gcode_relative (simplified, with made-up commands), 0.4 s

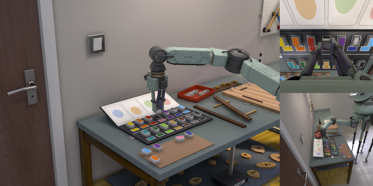R 738 331 56, 0 0 -100, 8 -100 0, 21. Base. Camera -502 1251 685, 78 -52 -34, -56 -83 -1

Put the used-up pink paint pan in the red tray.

G91 G1 X14.5 Y-47.4 Z14.5 A0.0 B0.2 C-11.1 S10.9
